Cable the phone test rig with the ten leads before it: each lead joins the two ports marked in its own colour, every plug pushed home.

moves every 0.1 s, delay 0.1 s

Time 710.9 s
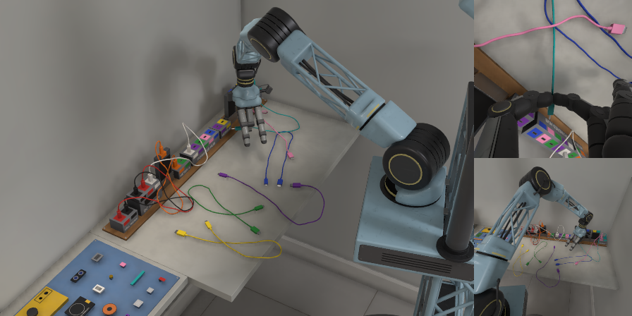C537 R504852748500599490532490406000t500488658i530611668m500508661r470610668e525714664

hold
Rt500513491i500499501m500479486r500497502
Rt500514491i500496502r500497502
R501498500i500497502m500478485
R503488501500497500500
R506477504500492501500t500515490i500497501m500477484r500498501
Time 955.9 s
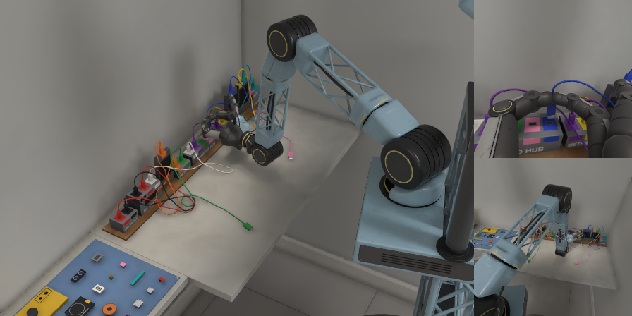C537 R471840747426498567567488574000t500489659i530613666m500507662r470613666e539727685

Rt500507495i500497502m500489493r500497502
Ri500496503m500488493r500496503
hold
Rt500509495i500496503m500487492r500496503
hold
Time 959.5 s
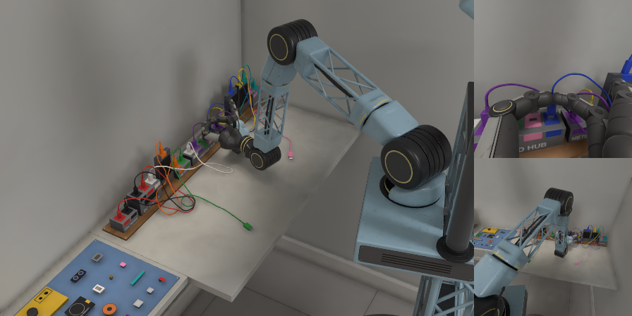C537 R471845748428498570570495572000t500489659i530609668m500507662r470608669e539732687

R504504497i500497502
R503505498t500515489m500477483r500498501
R502507499
R501508499t500516489i500498501m500476482r500498501
R501509499
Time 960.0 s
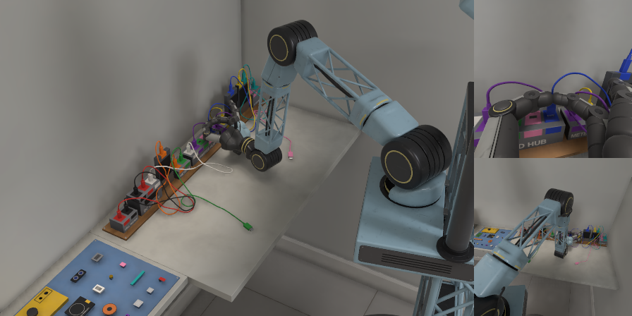C537 R472846747428497570570495572000t500489659i530606670m500507662r470606670e539733688

R502510499t500517488i500498501m500474481r500498502
R502508499
R502509498t500517487i500498501m500473479r500498502
hold
Rt500518487i500497501m500471478r500498501
hold
Rt500519486i500498501m500470477
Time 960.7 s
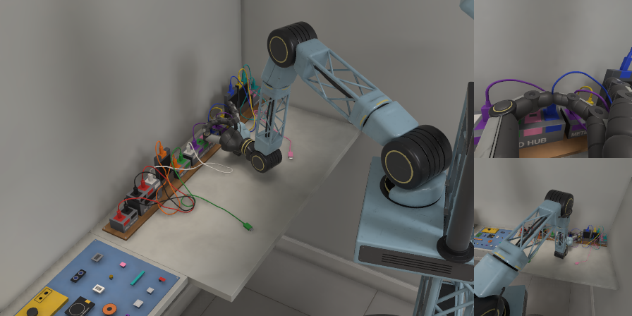C537 R472847747428497570570495572000t500489660i530601673m500507662r470601673e539734688

Rt500520485m500470476r500498501
Ri500498501m500469475r500498501
hold
Rt500521484i500498501m500468474r500497501
Ri500498501m500467473
hold
R502511498t500522483i500498502m500466472r500499501
R503512497t500523482i500498502m500466470r500498501
hold
R503511497i500497501m500464469r500498501
R502508498
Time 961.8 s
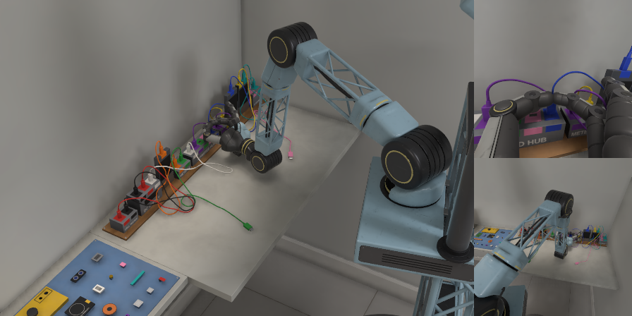C537 R472847747428496570570495572000t500490660i530597676m500508662r470596676e539734688

R502506498
R502503498
R502501498
R501500498
R501499499
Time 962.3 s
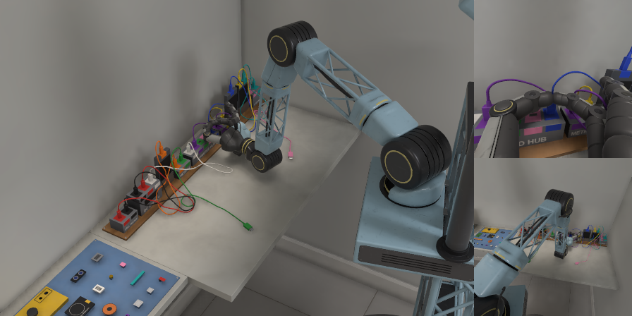C537 R472847747428497570570495572000t500489660i530595676m500507662r470596676e539733688

hold
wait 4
Ri500501500m500466470
R501500499t500514488i500510495m500477481r500509495
R503500496t500500496i500517491m500497493r500520488
R507499493t500492499i500521487m500509498r500522486
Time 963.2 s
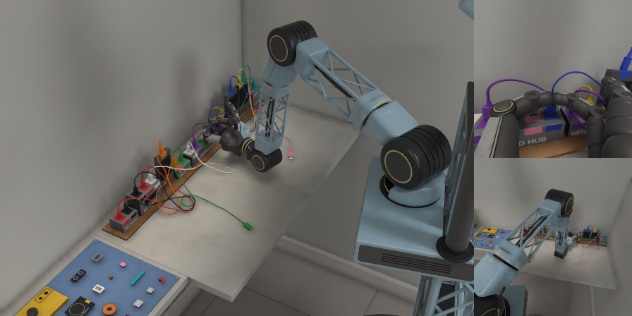C537 R472846747428498570570495572000t500489659i530604672m500507662r470604671e539733688

R512498488t500491499i500517488m500511498r500516489
R516497483t500500499i500513490m500502500r500512491
R513497479t500500499i500508493m500501500
R509498474t500498499m500503500
R507499469t500495500i500501499m500507500r500501499
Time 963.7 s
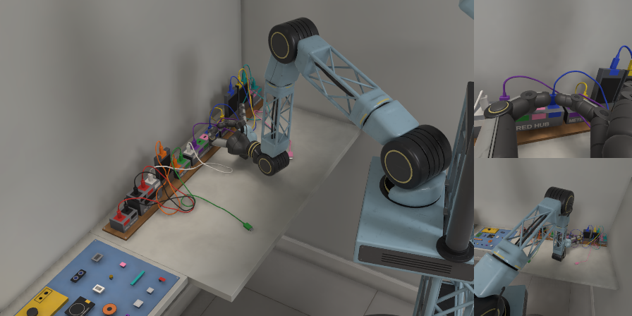C537 R478845738428499570570495572007t500484658i530622660m500514660r470625657e539730687

R508498468m500505500e492499493
R507499471i500503497m500502500
R505499475t500499500i500504496
R504499482m500499500r500502498
R503499489500500501500
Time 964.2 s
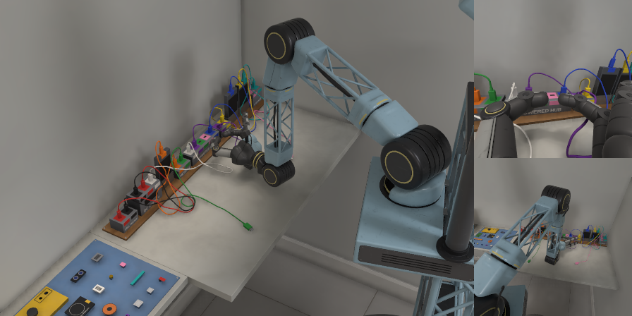C537 R482845724428499570570495571016t500480658i530621660m500519660r470623659e536729684

R501500495
Rr500503497
hold
hold
hold
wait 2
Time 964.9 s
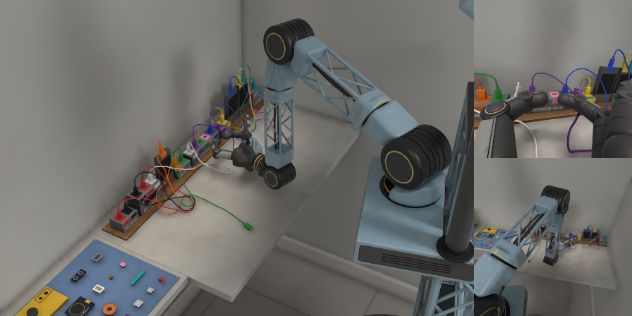C537 R482845722428498570570495571015t500480658i530621660m500518660r470622659e536730684

R507491497499500499500t500496500m500504500
R512482496496499497500
R512478499491496493500t500496500e528453501
R508481503486494489500e546442505
R507482506484494487500i500505496e555438503
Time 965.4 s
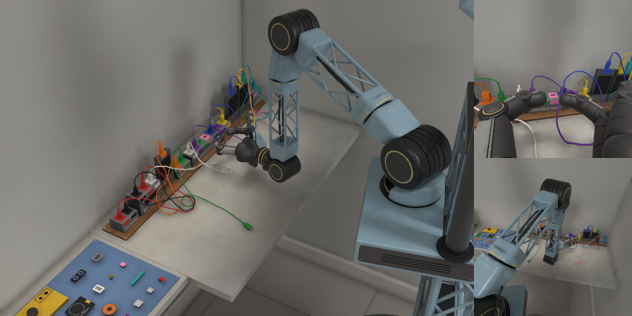C537 R486838722427509567567497574023t500476658i530621660m500522660r470622659e547713685

R505485506484494485500m500501500e546439491
R501488506484494483500i500502498e528442476
R499490506484495483500e511446463
R499491508485497482500e500453457
R498493508486499482500e495461457
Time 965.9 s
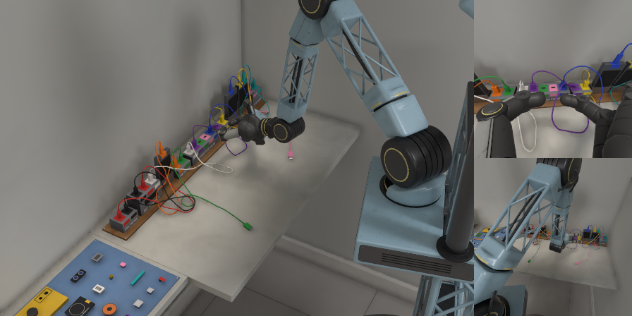C537 R487833725428545553560502580024t500475658i530625657m500523660r470622659e559686673

R497493509486500481500e497469464
R497494510487502480500
R497494511489503480500
R496496510489504480500
R496498510490505479500
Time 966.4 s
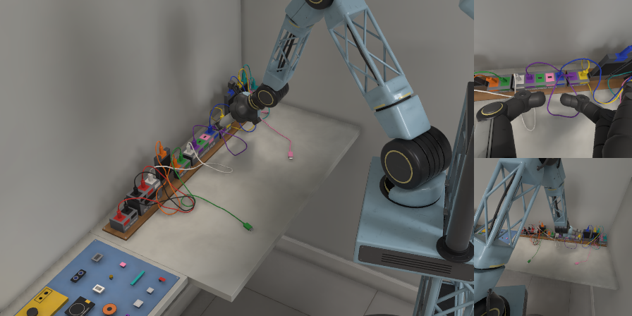C537 R486830730447573542562500578024t500475658i530625657m500523660r470622659e559676662

R495498511491506478500
R493500510491508477500
R493503513492510476500
R493506515493511476500
R494510513496509480500
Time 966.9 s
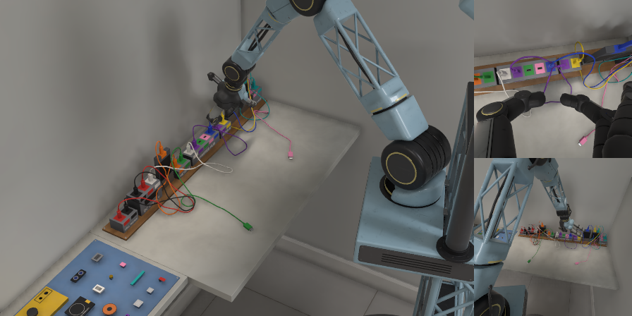C537 R484831736489594531570485570025t500475658i530625657m500523660r470622659e544682655

R496514510498506488500
R499512506499503494500
R501506503500501498500
hold
hold
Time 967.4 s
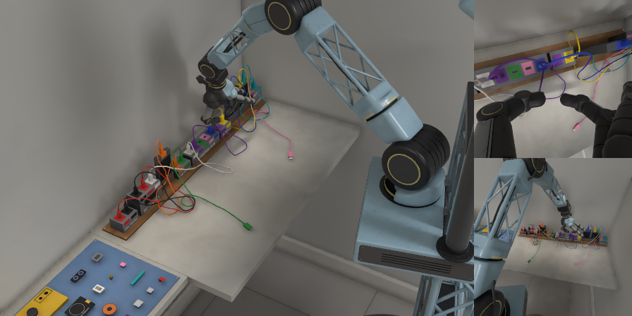C537 R483835740506596528572476565025t500475658i530625657m500523660r470622659e536690656

hold
hold
R500500500
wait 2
R496504499498504499500
R493508498496507498500
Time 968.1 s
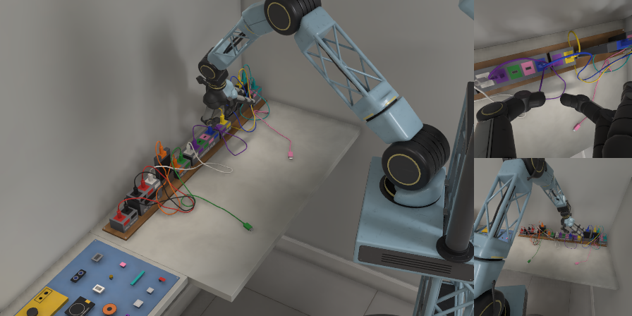C537 R483835740506596528573476565025t500475658i530625657m500523660r470622659e535691656

R490511498495508498500
R491510498495509498500
R492509497495509498500
R492510497495508498500
R496511499497505498500
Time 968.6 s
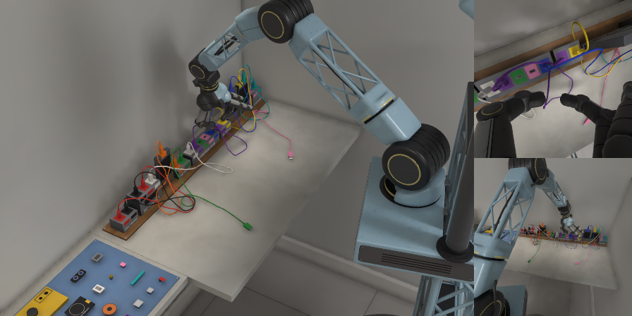C537 R479840738513597518581479554025t500475658i530625657m500523660r470622659e530700660

R500511501
R501509501
R501506501
hold
hold
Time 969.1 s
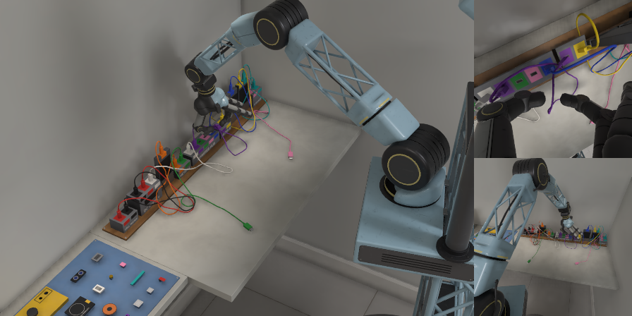C537 R479845738515597516582478552025t500475658i530625657m500523660r470622659e529703661

Rt500502500m500499500r500502498
R500500500t500505500m500495500
Rt500505500
Rt500504500m500495500
Rt500503500m500495500
Rt500503500m500495500
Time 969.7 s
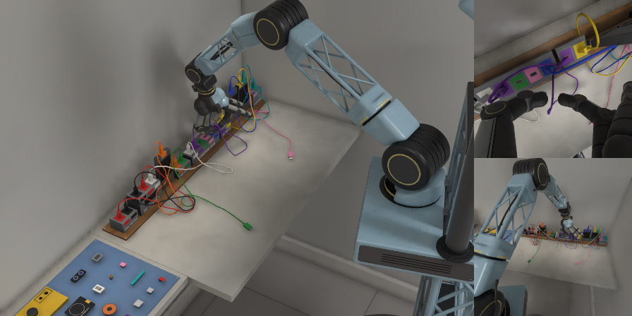C537 R479845738515597516582478552014t500480658i530625657m500517660r470621660e529703661

Rt500503500m500495500
Rt500504500m500495500
Rt500504500m500495500
Rt500504499m500495500
Rt500505499m500495500
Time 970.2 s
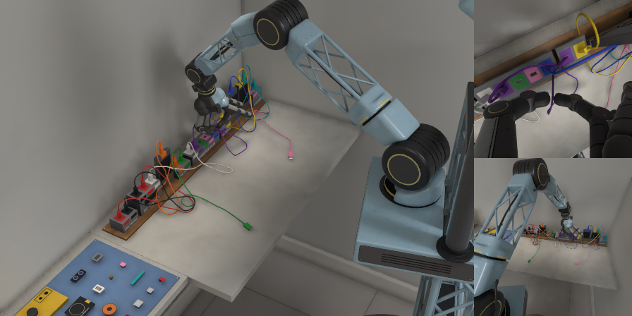C537 R479845738515597516582478552003t500484658i530625657m500510660r470621660e529703661

Rm500495500
Rt500505500m500495500
Rt500501499m500499499
Rt500504497i500498502m500494496r500502498
Rt500507495i500493506m500489493r500498502
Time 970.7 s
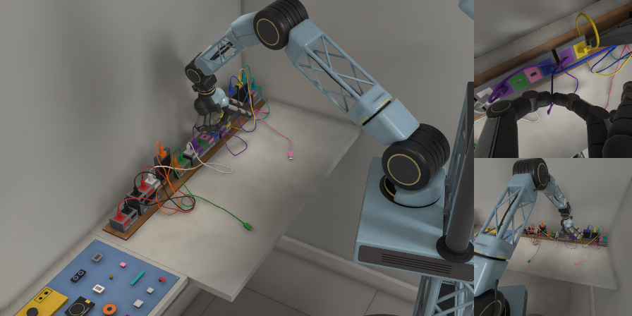C537 R479845738515597516582478552000t500486659i530625657m500508661r470621660e529703661

Rt500509495m500486492r500494505
R501497499i500492506m500488493r500492506
R501494499i500492506r500492506
R501490497i500492506r500493505
R502487495i500492505r500493505
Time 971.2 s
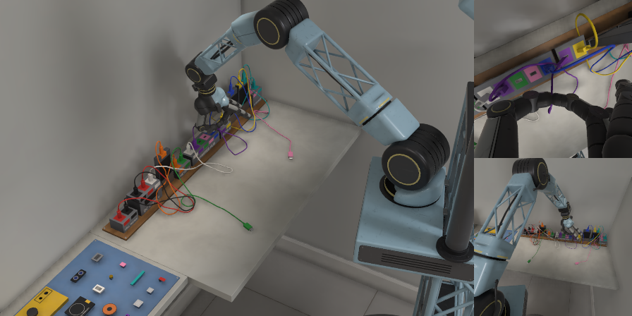C537 R479843738515597516582478552000t500488658i530614666m500506659r470612667e529701660

R506483493i500492505
R509479491i500492505r500497502
R514480490i500492505r500500499
R516483489r500501499
R517488490r500499501
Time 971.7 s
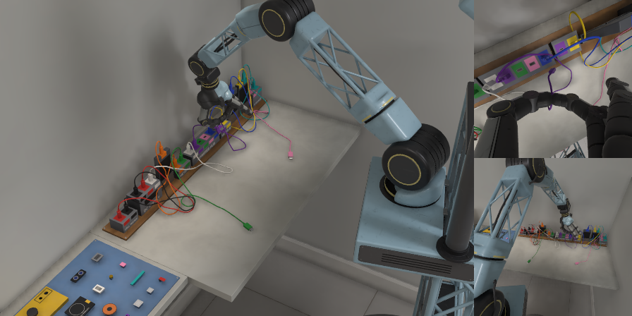C537 R483834734515597516582478552000t500488658i530602674m500506659r470606671e534691655

R514491492r500494503e511485497
R509496495r500496502e508492500
Rr500499500e503498501
Rr500497501
Rr500496502
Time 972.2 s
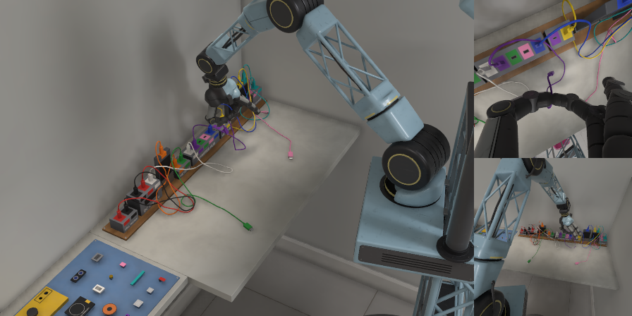C537 R488831731515598516582478552000t500488658i530600675m500506659r470603673e537687654

Rr500495502
Rr500495502
hold
Rr500497501
hold
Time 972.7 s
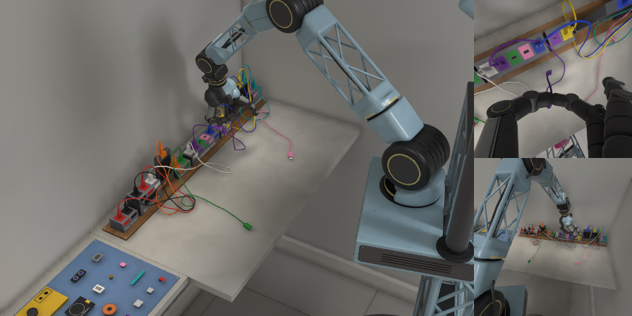C537 R488831731515597516582478552000t500488658i530600675m500506659r470596676e537687654

hold
hold
R510499494
R521498487500499500500
R535496476500496500500
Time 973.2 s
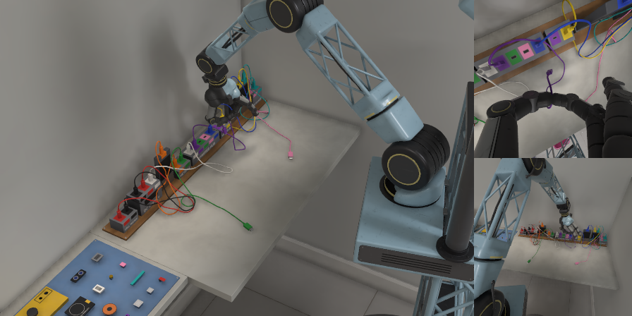C537 R491831730515597516582478552000t500488658i530600675m500506659r470594676e539684653

R543496468500490500500
R540497469499480500500
R532499474499471499500
R524501481499466499500
R519501483498465499500e530484506
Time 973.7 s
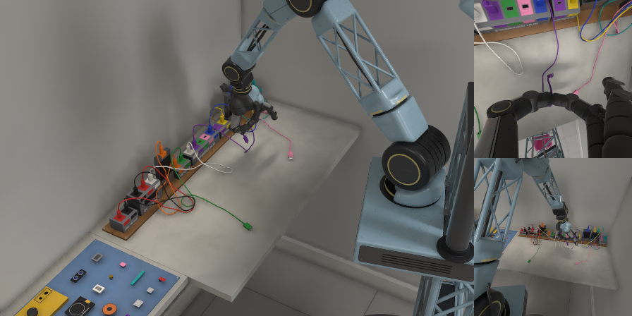C537 R509830716509598520560479577000t500488658i530600675m500506659r470594676e552670647

R516500486498465499500e531487509
R515501488499466499500e529489510
R513503488499466499500
R512502488499466499500
R512503490499466500500
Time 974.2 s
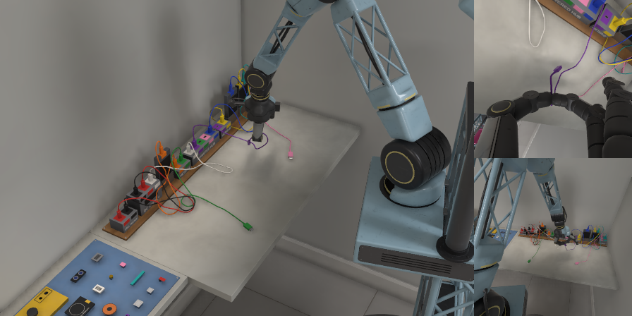C537 R517831709498598520502480598000t500488658i530600675m500506659r470594676e566665652

R511503490500465500500
R511504491500465500500
R510505491500466499500
R510506492500466499500e536505525
R509506491500466500500e538508527
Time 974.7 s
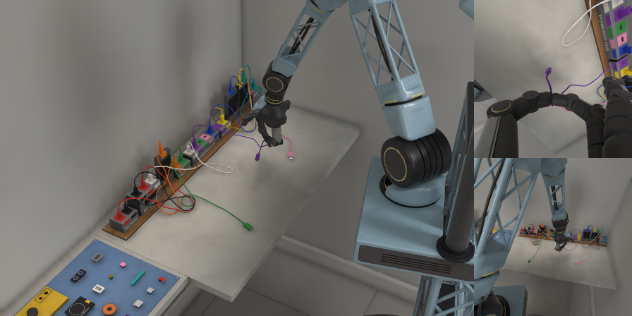C537 R522833704488598516448480583000t500488658i530600675m500506659r470594676e578664658

R509507492500465500500
R508509492500465500500
R507512492500466500500
R507514493500467500500
R506521494500474500500
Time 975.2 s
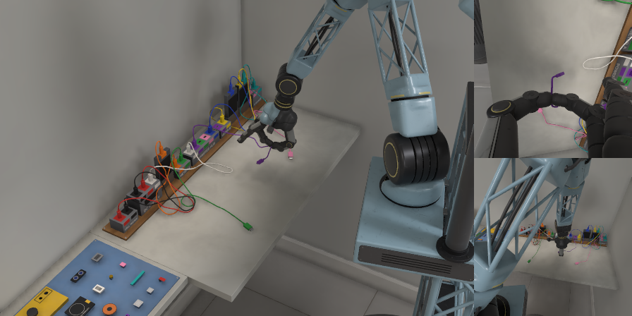C537 R526837699481598507409480536000t500488658i530600675m500506659r470594676e595669672

R504528496500482500500
R501529500500491500500
R501526506
R501525514500500501500e492519516
R502526519e496522519
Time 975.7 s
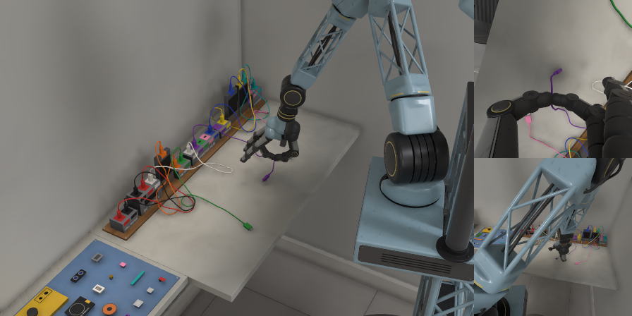C537 R528851699480598501402480509000t500488658i530600675m500506659r470594676e596682685

R502525523e498523519
R502523523e499522518
R502520521e502521516
R502517519e502518513
R501512515e501513509
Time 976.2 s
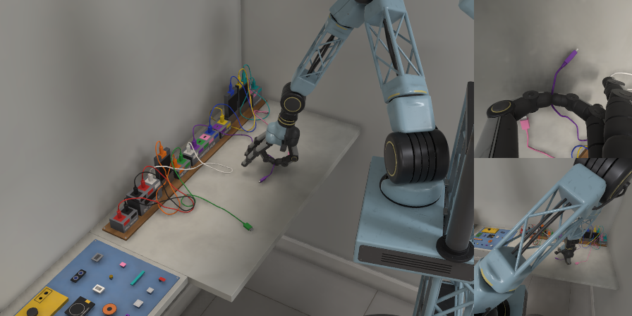C537 R529864710479598501403479509000t500488658i530600675m500506659r470594676e597694695

R501508510501500500500m500489494e500508506
R500504505t500503497i500506496m500495496r500508496
R500502501t500496499i500517489m500506499r500520489
Rt500491500i500518488m500513500r500523486
Rt500491500i500516489m500514501r500520487
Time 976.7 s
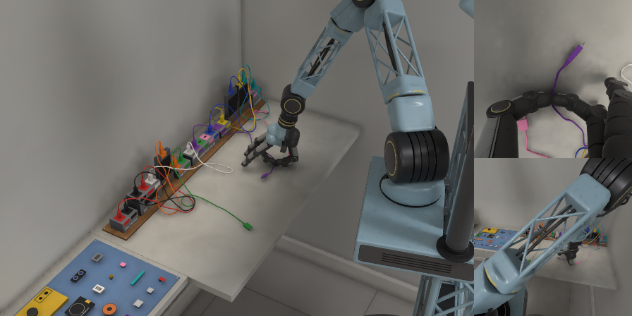C537 R529867714479598501403479509000t500485658i530610668m500509659r470607670e597697697

Rt500492500i500512491r500513490
Rt500494500m500504501
Rt500495501r500503497
hold
hold
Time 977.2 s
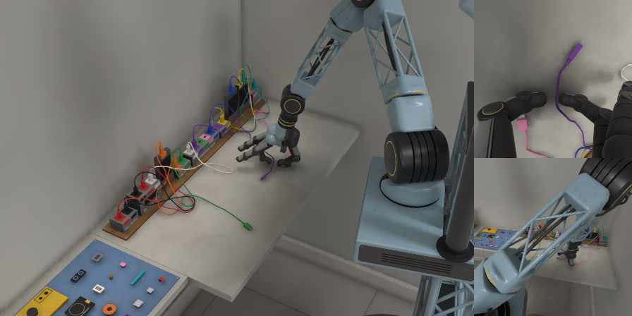C537 R529867714479598502403479509020t500477657i530624658m500520660r470624657e597696697

hold
R501495500t500499502
R501489500
R501482500t500501501
R500478500t500503500m500498500
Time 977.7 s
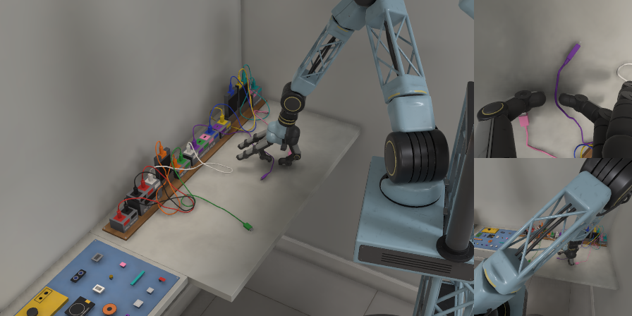C537 R529862714479598502403479509022t500476659i530624658m500520660r470624657e600694695

R499477499499503500500t500503499i500501499m500497499
R498478497498509499500t500509495i500498501m500487493r500495504
R497480496495519499500t500503499i500501499m500499500r500501500
R496484494493528498500t500506497i500500499m500492497r500498502e495487489
R497488494492534498500t500499502i500503497m500505504r500502498e489488488
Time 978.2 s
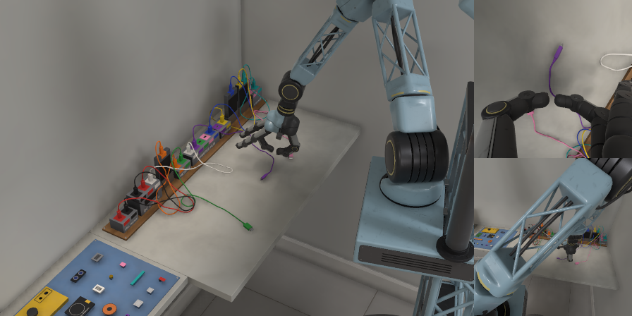C537 R528852712481598501408482534008t500482656i530620661m500513658r470624658e602686690

R497491494492535497500i500505496r500501499
R496493494492535497500i500505496
R496494494493535497500
R496495495493534496500t500499500i500503497m500501500
R496495494494534496500i500502498
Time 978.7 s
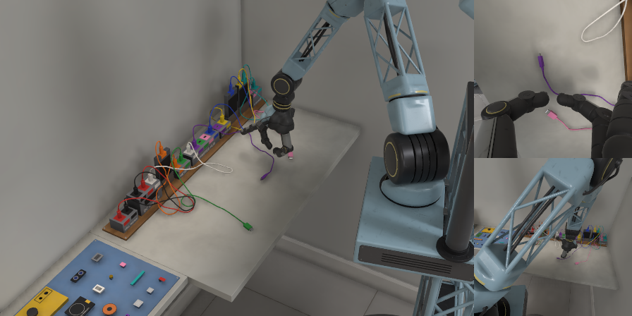C537 R526848709487599498447495585013t500481658i530623658m500517660r470625657e592681683

R497497495494535496500
R497497495495535496500e480494489
R497497494495534496500
R497498494496534495500
R496498494496535495500
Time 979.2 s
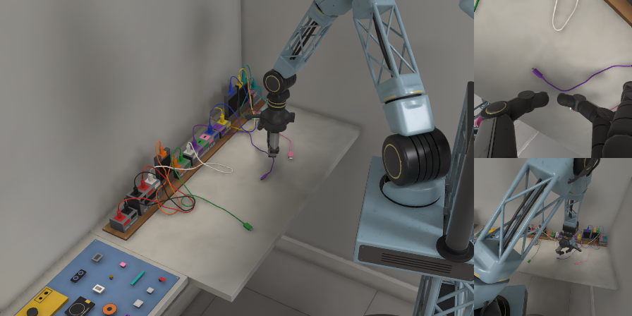C537 R525847707492600495502505600014t500481658i530624657m500517660r470625657e583678678

R495498495496535495500
R497498495497535495500
R497499495497534495500
R496500494498534494500e478500487
R497500495498535494500e478501487
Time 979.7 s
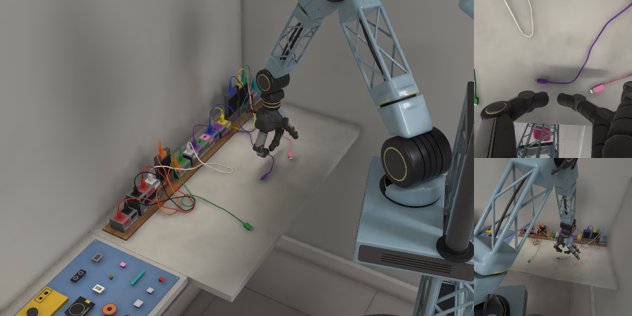C537 R523846704498600492567507574014t500481658i530625657m500517660r470625657e569676669

R497501495498535494500e476501485
R496501495499535494500e475502485
R496502494499535493500e475503485
R496502494500535493500e475503485
R497503494500534493500e475504485
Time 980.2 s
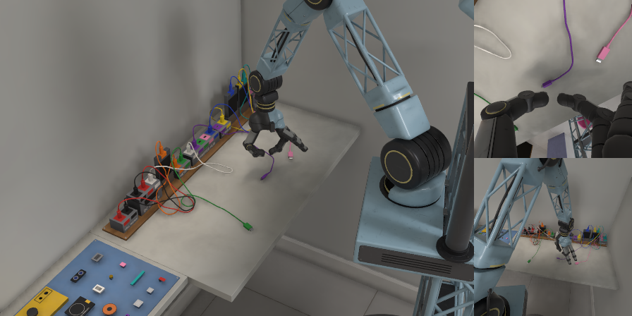C537 R522847701504599490598498518014t500481658i530625657m500517660r470625657e556677662

R497504495500534493500
R497505495501535493500
R496507495502534493500
R496511493501533493500
R496515494501529493500
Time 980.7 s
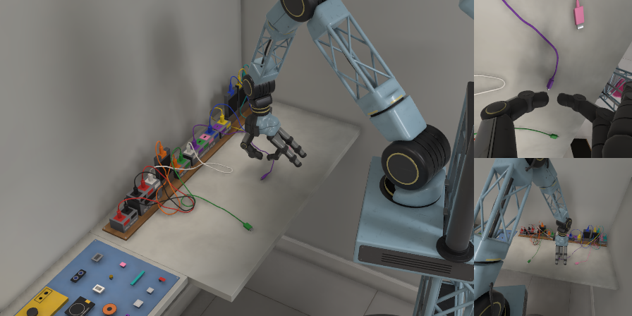C537 R520850698509599487589486457014t500481658i530625657m500517660r470625657e543682654

R497517496501519495500
R498517497501508498500e490512503
R500511499
R501504500500500500500
hold
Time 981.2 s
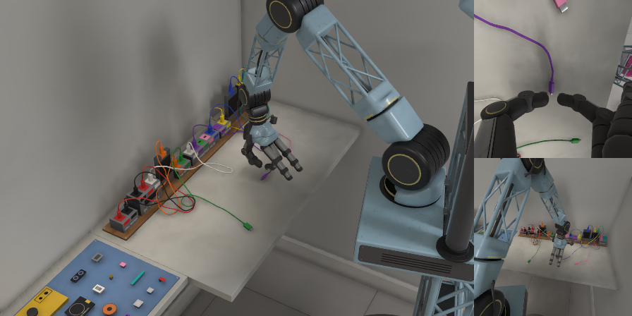C537 R519856697512598486579483442014t500481658i530625657m500517660r470625657e537687654

hold
hold
hold
hold
R503503503499501499500
R505507505499501498500
